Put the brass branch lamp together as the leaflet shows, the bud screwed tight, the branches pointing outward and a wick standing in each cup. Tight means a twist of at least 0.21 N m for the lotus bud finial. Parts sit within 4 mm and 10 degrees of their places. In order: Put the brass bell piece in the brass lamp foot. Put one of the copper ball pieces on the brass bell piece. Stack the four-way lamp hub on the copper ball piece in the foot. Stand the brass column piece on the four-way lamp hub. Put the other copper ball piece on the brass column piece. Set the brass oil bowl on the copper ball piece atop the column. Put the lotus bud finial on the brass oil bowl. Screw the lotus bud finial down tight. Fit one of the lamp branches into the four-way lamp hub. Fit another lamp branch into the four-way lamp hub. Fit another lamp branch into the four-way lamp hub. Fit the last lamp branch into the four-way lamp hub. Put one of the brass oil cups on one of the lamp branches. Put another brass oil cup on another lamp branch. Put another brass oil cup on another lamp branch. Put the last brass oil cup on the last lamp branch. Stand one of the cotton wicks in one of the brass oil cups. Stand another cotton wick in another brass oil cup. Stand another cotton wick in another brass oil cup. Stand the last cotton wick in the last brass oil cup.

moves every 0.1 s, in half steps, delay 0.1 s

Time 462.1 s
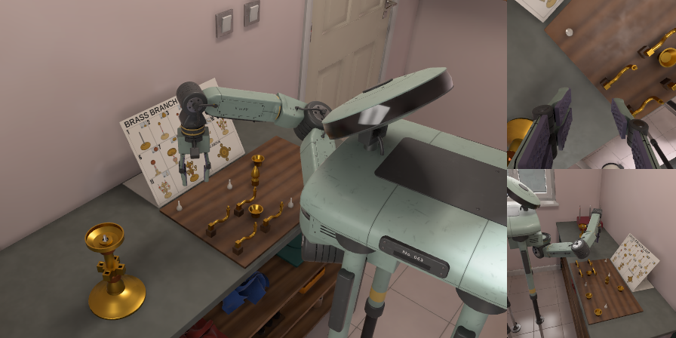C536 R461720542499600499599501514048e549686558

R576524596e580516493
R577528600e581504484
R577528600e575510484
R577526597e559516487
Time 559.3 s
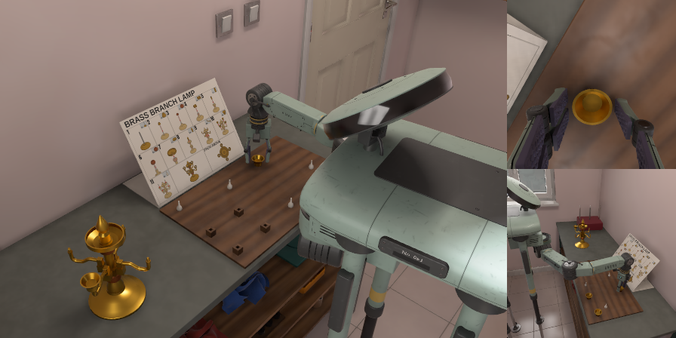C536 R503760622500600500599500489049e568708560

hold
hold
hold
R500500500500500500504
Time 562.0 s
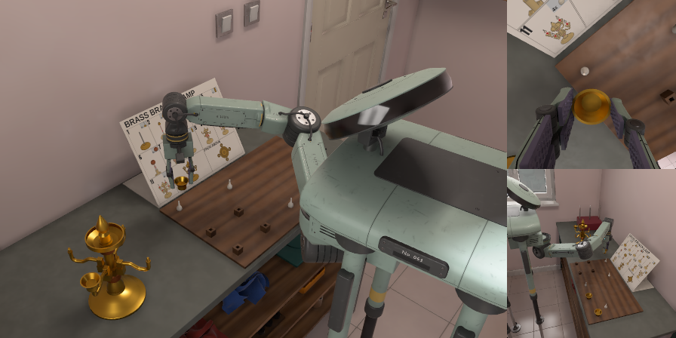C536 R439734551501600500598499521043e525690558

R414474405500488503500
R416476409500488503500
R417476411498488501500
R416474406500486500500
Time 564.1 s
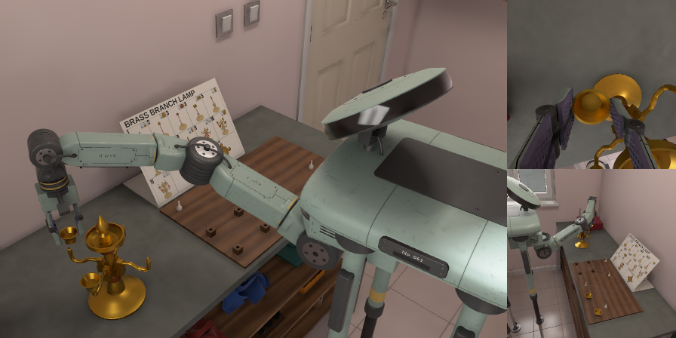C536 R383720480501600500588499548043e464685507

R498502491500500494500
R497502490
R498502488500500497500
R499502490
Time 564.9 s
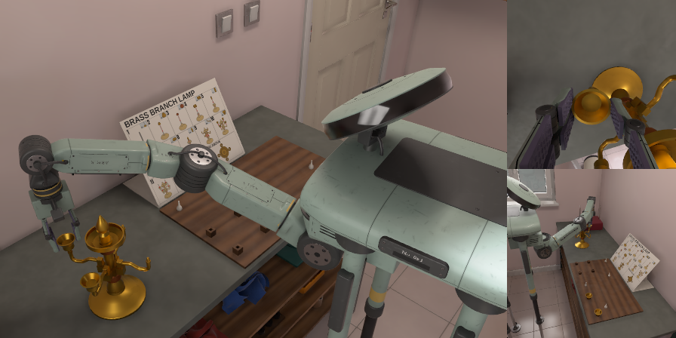C536 R383721476505600500587495548043e462686502

R500508500
R502510499
R503510500
R503510500
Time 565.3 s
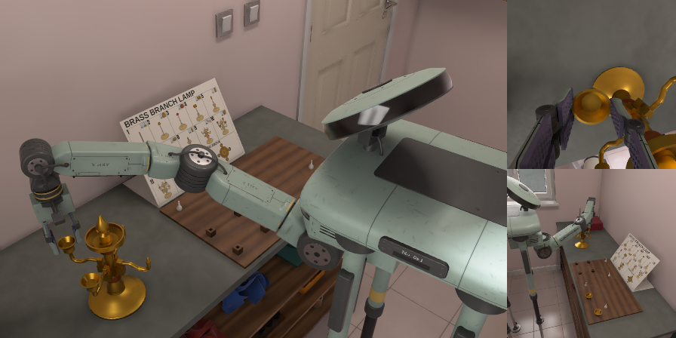C536 R383723476505600500587495548043e462687504

hold
R502504499
hold
hold
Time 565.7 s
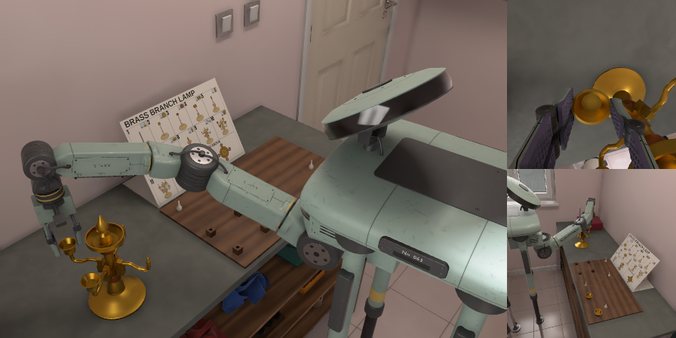C536 R383724476505600500587496548043e462687504

R500500500500500500500
hold
hold
hold
R500500500500500500517
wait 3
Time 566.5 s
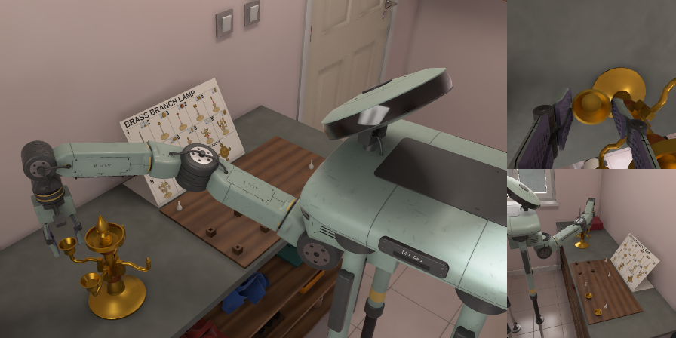C536 R383724476505600500587496548054e462687505

hold
hold
hold
R500500500499500498500e496512498
Re490520498
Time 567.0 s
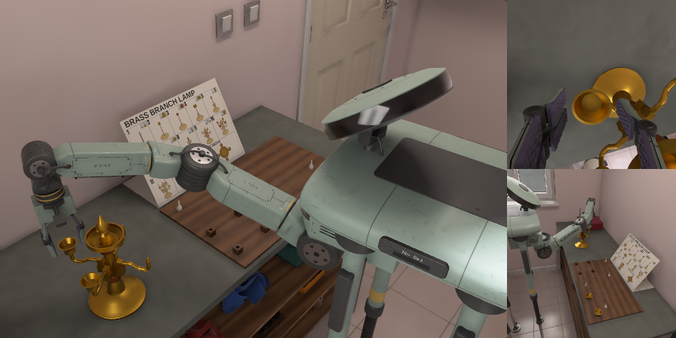C536 R383724476505600500587496548060e462688504

R500500500
R502488499498500504500
R504474502496500508500
R517468520498502507500
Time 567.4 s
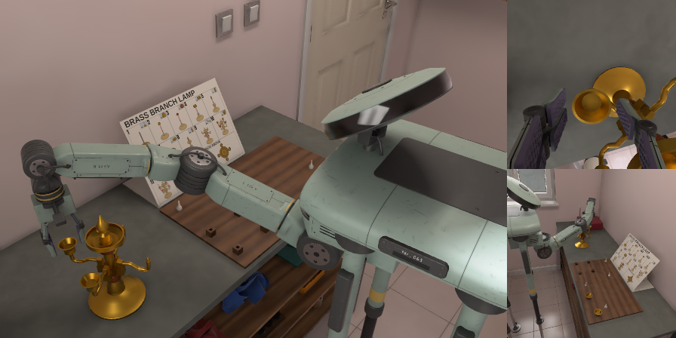C536 R383722476503600498588498548060e463689506

R533470543501502504500
R555480569504502502500
R573490587506504500500
R586498592507504502500
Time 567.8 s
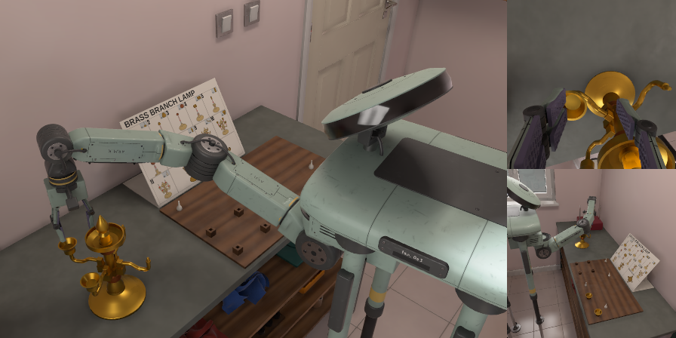C536 R392717487500600500588500547060e473686523

R594504590505504503500
R601510585507504502500
R604514580506504500500
R609516573506504500500
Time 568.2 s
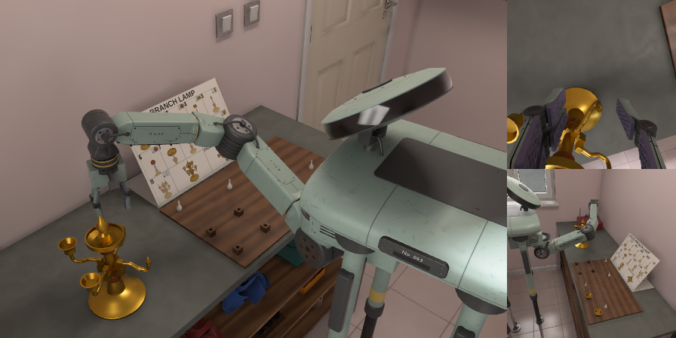C536 R412718507496600506590501544060e494686544

R609518568506504500500
R614520566507504499500e622498552
R614520564506504500500e629490538
R617522561506504500500
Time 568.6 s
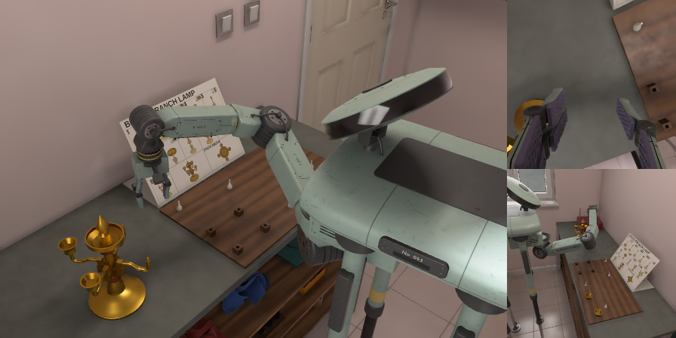C536 R436722522494599511591501542060e520686556

R617522561506504500500
R614522561507504499500e619538520
R611522561507506499500e615548513
R614522561507506502500
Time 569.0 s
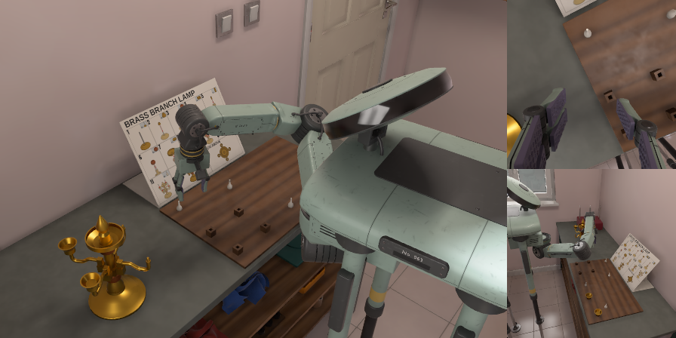C536 R460727535493598516592501539060e548693561

R615522562507504502500
R614522561506504500500
R613522559507504499500
R614522561507504499500
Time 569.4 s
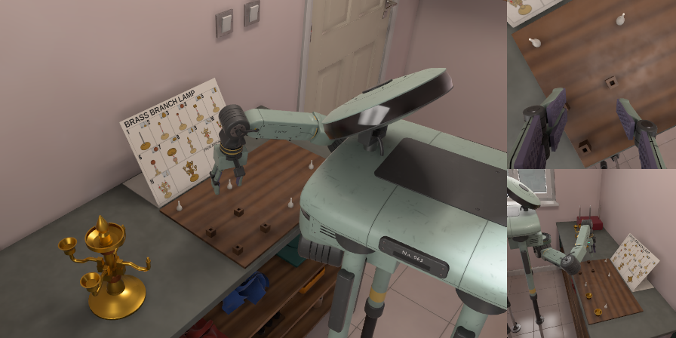C536 R485732548491597521593501536060e577704556

R614522561507504502500
R613522559507504502500
R614522561507504499500
R615522562507506499500
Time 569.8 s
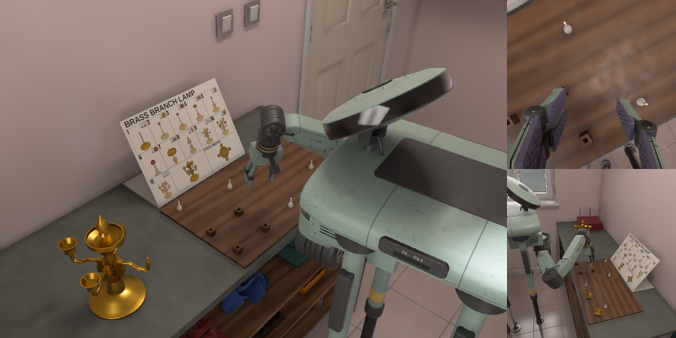C536 R510736562489596527594501533060e601717543

R614522561508506501500
R614524561508504501500
R611528561508504501500
R600534554506504500500e535560433
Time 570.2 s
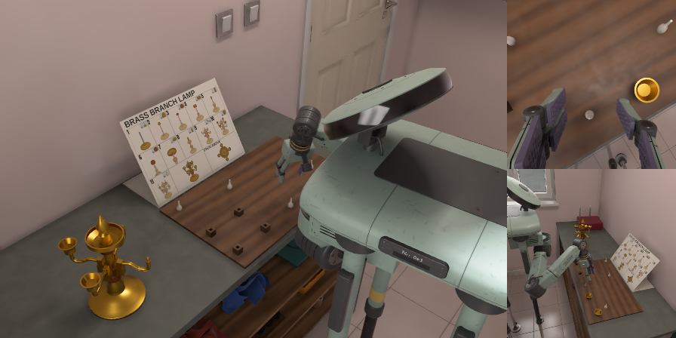C536 R534741575489594532595501530060e616730525

R587536547506504500500e511580454
R555534532e492582478
R530532517e482570491
R512520508e489538499
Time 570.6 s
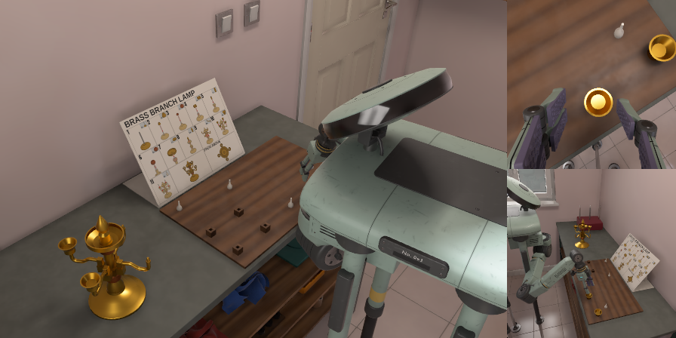C536 R550749584489593535596501529060e616746518

R503508503e496512501
hold
hold
R497510500
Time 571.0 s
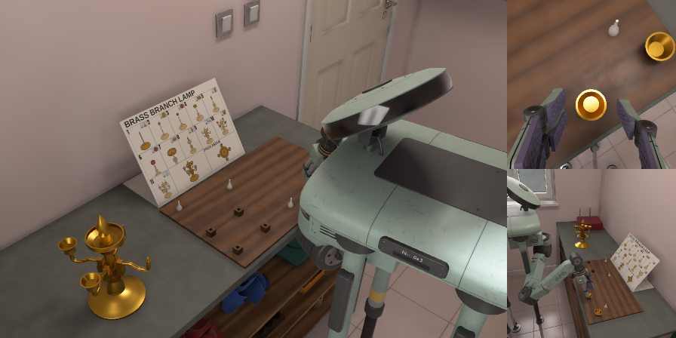C536 R551751584489593536596500528060e615748518

R497522500
R500534500e488544489
R500540500e479556491
R500536500e484546490
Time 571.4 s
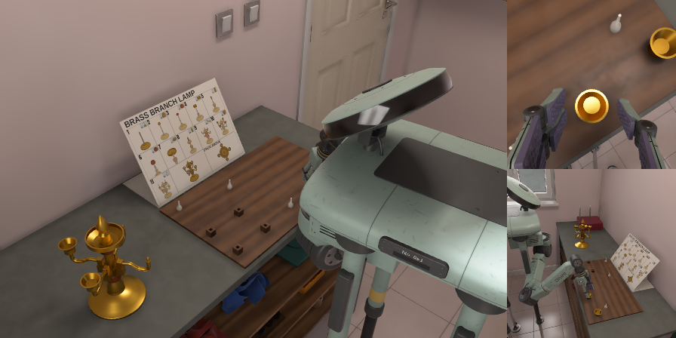C536 R551756584489593536596500528060e613755516

R500524500
R500510500
hold
hold
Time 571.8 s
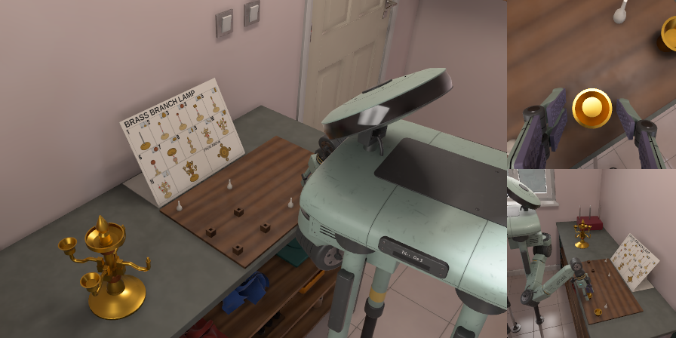C536 R551761584489593536596500528060e612758515

R500500500500500500476
hold
hold
hold
hold
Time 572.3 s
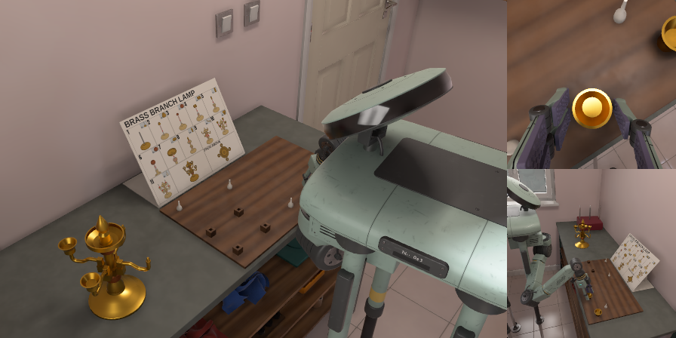C536 R551760584489593536596500528045e612758515

hold
hold
hold
R500500500500500500504
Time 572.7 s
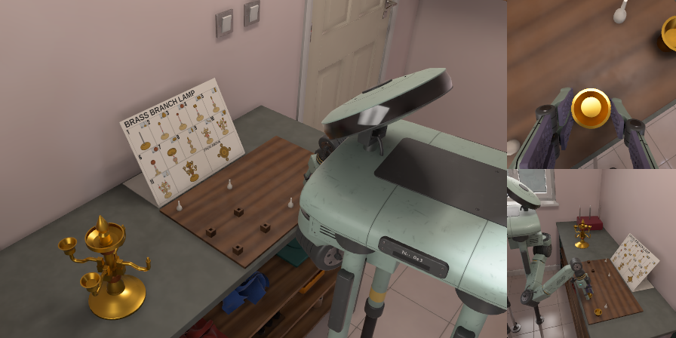C536 R551760584489593536596500528043e612758515

hold
hold
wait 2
R500482500
R496462495e515460511
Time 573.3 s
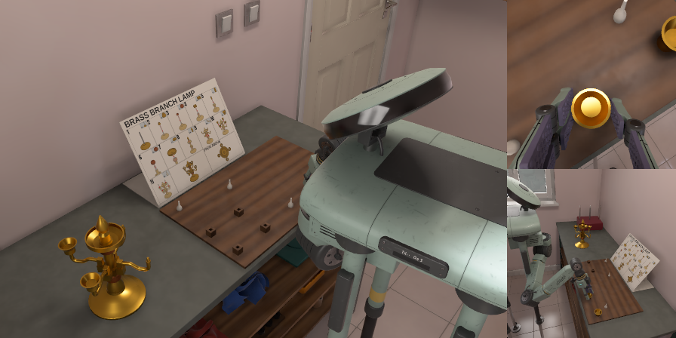C536 R551760584489593535596500528043e612757516

R479442481500496500500e529422515
R458432465501492502500e530402517
R434436443501488502500e527386514
R414446426500484500500e519376516
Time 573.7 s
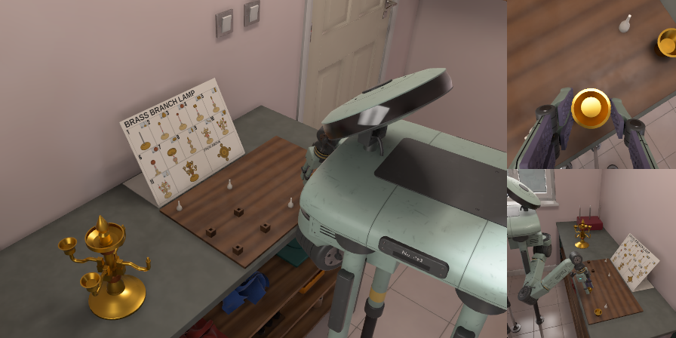C536 R544747579488593536595500532043e618737519

R405460418500482500500e510366512
R399468415498482501500e495372519
R399476415497482503500e473406539
R399478415497482503500
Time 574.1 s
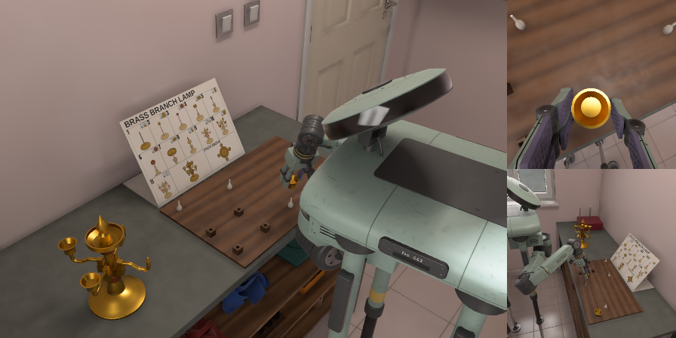C536 R524739561485593535590499543043e616710525

R401478416498482501500
R399476415498482501500
R398476413498480501500
R399478415498480501500
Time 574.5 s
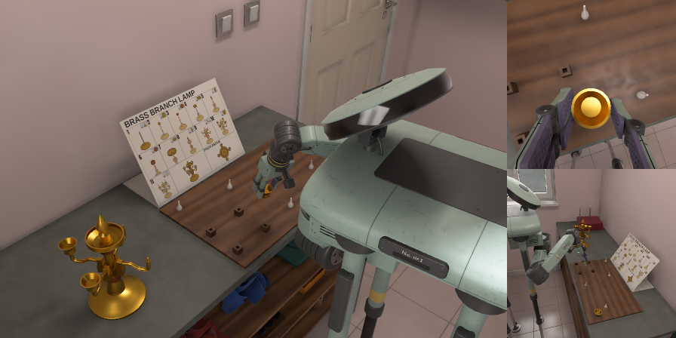C536 R503734542480593532584499554043e599695540

R398478413498482501500e375436566
R398476413500482503500
R397476412500482503500e349454551
R398476413498482501500e337470543
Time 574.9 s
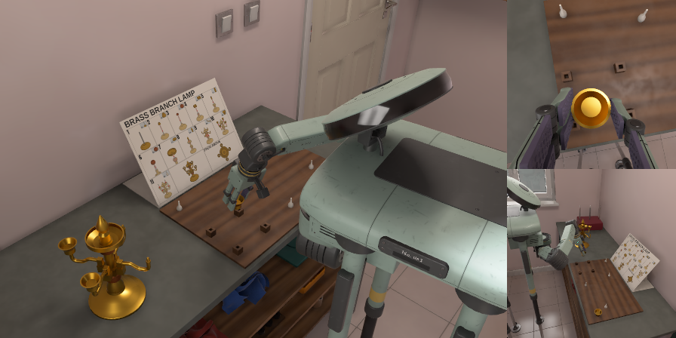C536 R481729523476593529576499565043e569682552

R401478416498482501500e336484529
R399476415500480503500e333494516
R398476413500480503500e338492498
R401478413498482501500e345496481
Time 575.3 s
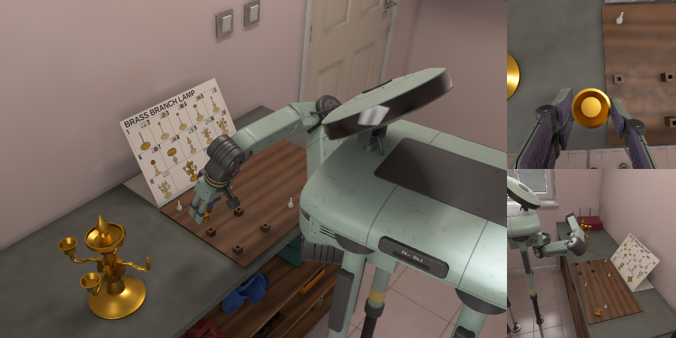C536 R460724504472593525566500575043e533678555

R404478414500482500500e354502469
R405480412500482503500e372492454
R417486413500484503500e388498451
R433490418500486503500e396512454
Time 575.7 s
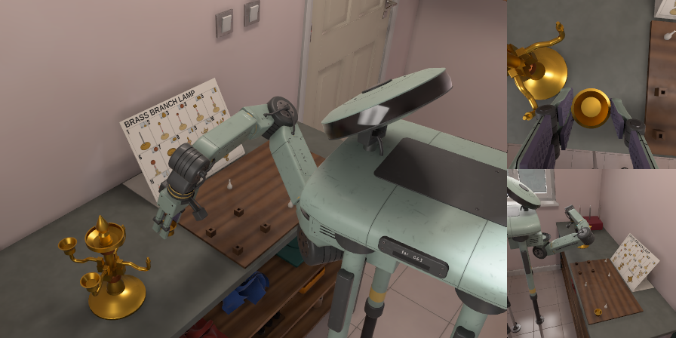C536 R439720485470593521556499583043e504677545

R458500438500490503500e429512466
R481504459
R496504480498498501500
hold
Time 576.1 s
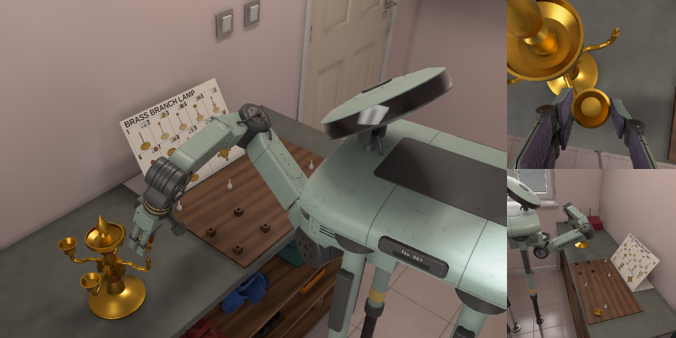C536 R432719473468593520552500586043e493678539

R500500500
hold
R502500499
R503500497501500502500
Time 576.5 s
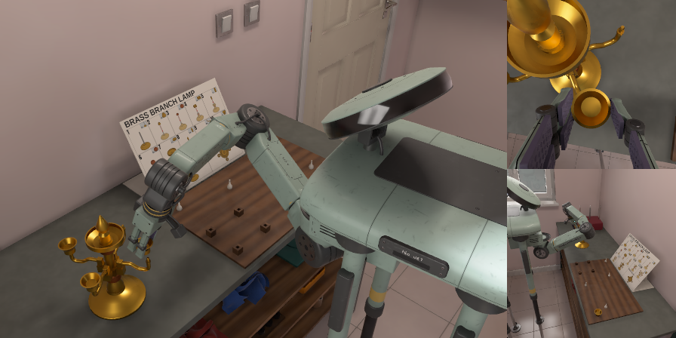C536 R432720472468593519551500586043e493678539

R505502493500500503500
R506502492500500506500
R506502492500500506500
R506500492
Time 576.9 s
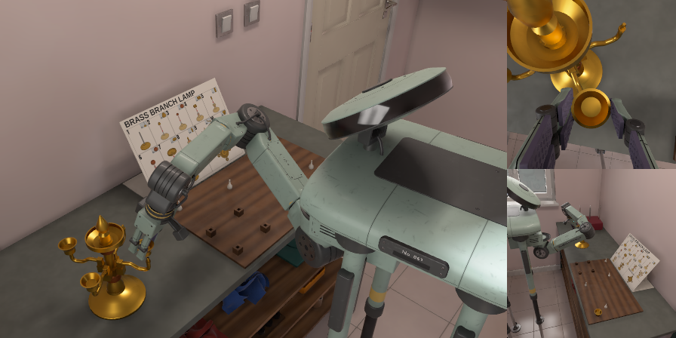C536 R433720471465592519551502586043e494678539

R508502491500500503500
R506504492500500503500
R505504493500500503500
R503508495
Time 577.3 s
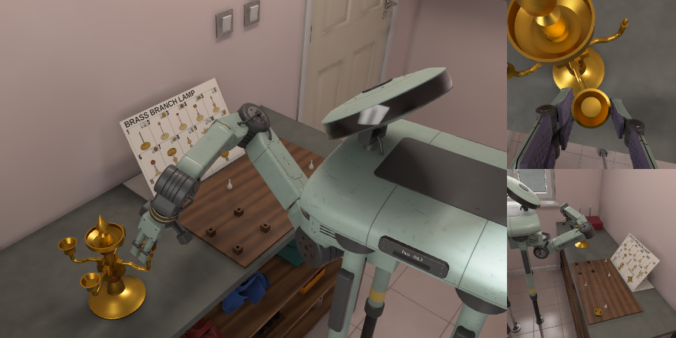C536 R434721469463591519551503586043e494678539

R500510497501500502500
R497510500
R498510501
R498512501
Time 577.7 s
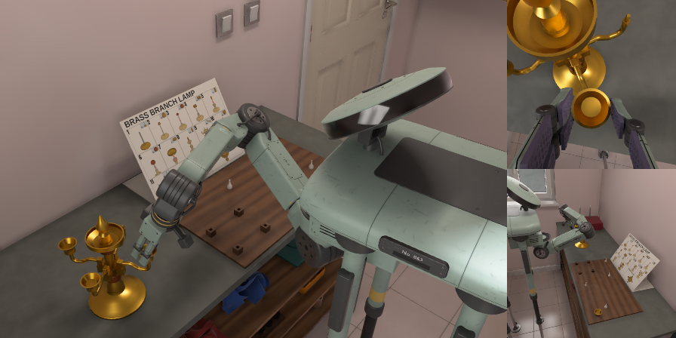C536 R435723469462591520551503586043e493678539

R498512501
hold
hold
R499502498500500500517
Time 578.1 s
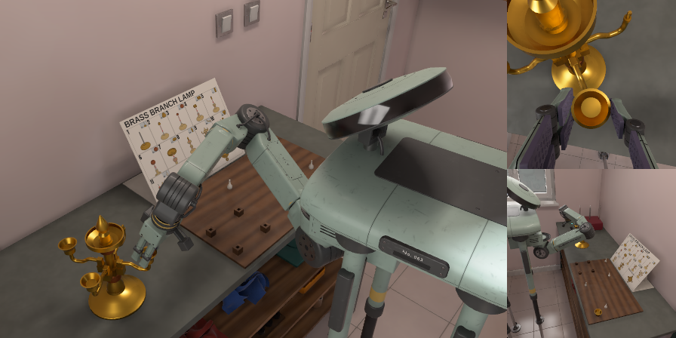C536 R434724469462590520551503586043e493678539

hold
hold
hold
hold
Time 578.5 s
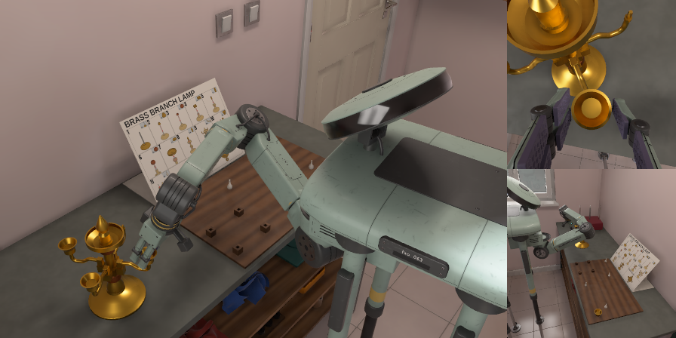C536 R434725469462590520551503586058e493678539

hold
hold
hold
R506486498502500499500
R515470496505500496500
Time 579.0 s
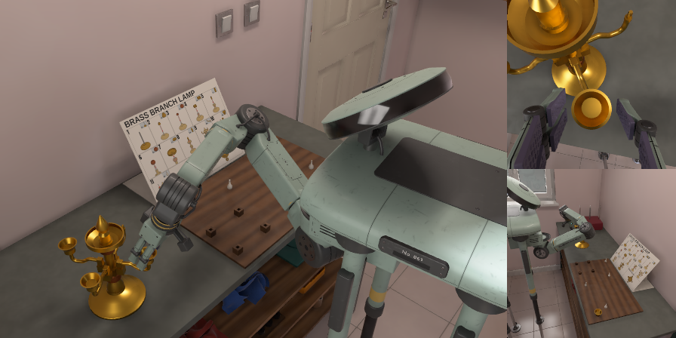C536 R435723469463591520551502586060e493678539

R521468500505502496500
R530474511500504497500
R548484538497510497500
R566496562496514495500
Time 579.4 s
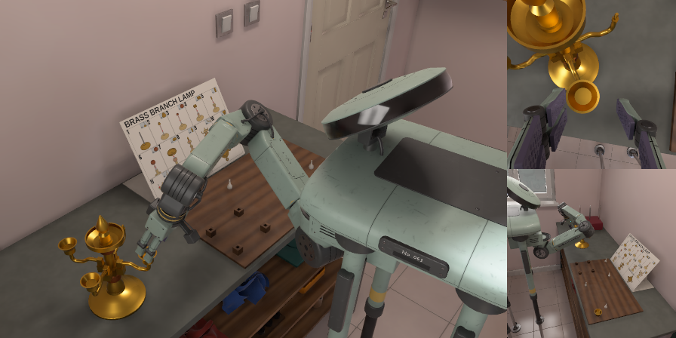C536 R442718472465591522554500584060e498675541

R581506581496518493500
R589514593496522493500
R588518596496522493500e614538558
R588522596494522492500e640528545
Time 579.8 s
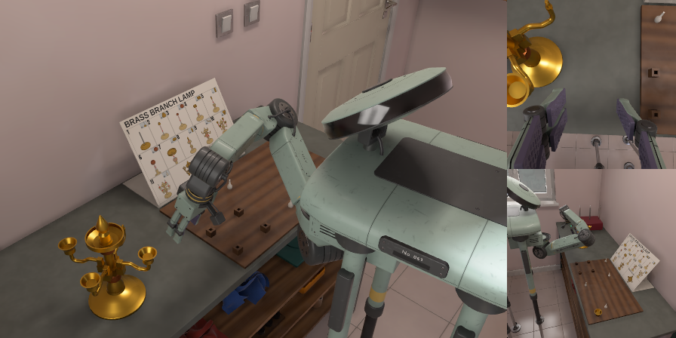C536 R460720491472593523566501575060e519682554

R591522599494524492500e665516528
R590520597494524492500e667518511
R588520596494522492500e669520493
R590522597494522492500e674516471
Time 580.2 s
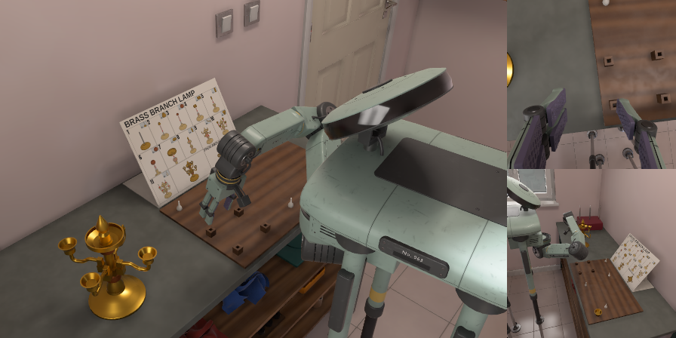C536 R479725512481596522578501563060e556687558

R590520597495522494500e663520454
R590520597495522494500e650526445
R588520596493522495500e632518430
R588520596493522495500e616512423
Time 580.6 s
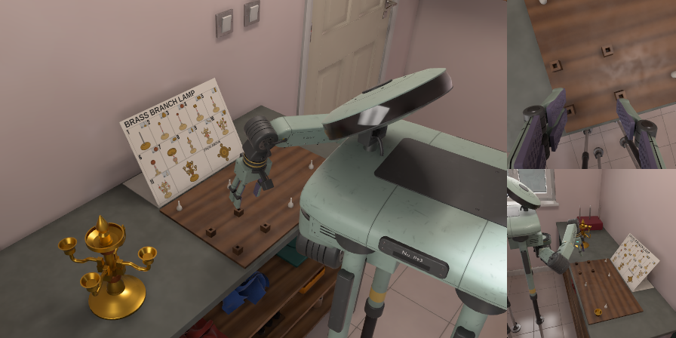C536 R498729534488597520587501550060e589693547

R590520597493522495500e599504419
R588520598493522495500e578512431
R588520598493522495500e558524448
R587522597495522497500e546502446
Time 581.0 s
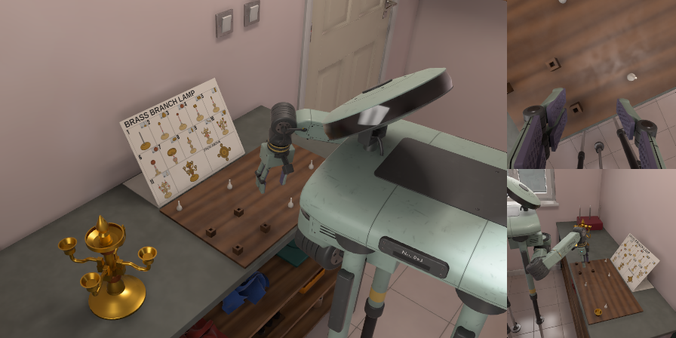C536 R517733554493599515594501535060e607697532

R591522599495524497500e535496452
R590518597495524497500e524506469
R587520597495522497500
R588522598495522497500
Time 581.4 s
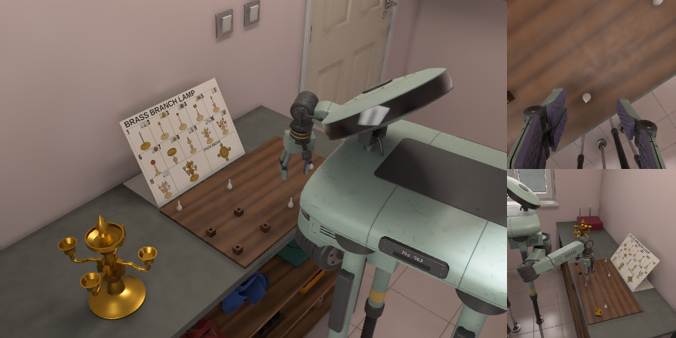C536 R536738576497599510598501519060e614698525

R588520598493522498500
R588522598493522498500
R588524598493522498500
R584526594493520498500
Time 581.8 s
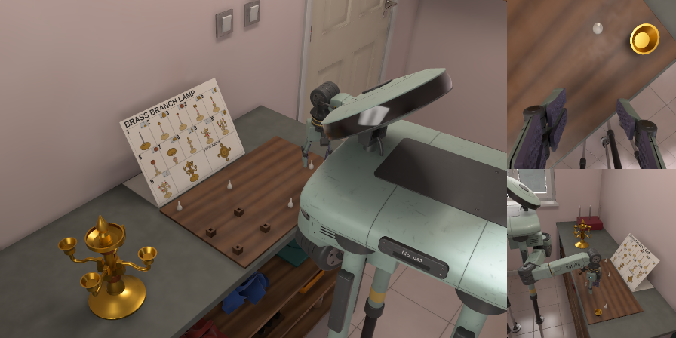C536 R555743597499600504600501502060e613702527

R576532587495520497500
R563536575496516498500
R544536552499512498500
R522532529
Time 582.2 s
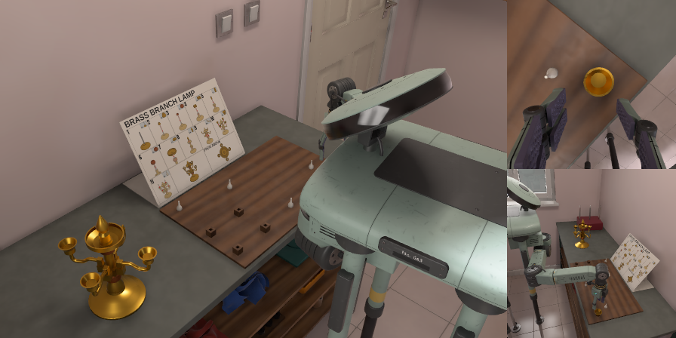C536 R569750612499600499600501490060e609705533

R506518513
hold
hold
R500500500
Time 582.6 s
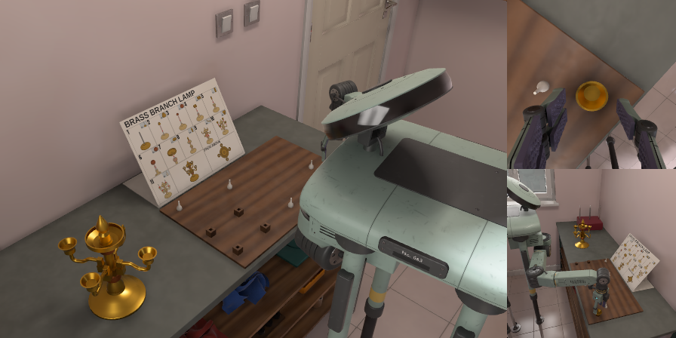C536 R570752614500600500599500490060e609706534

R500504500
R500518500
R500532500
R501536502500502500500
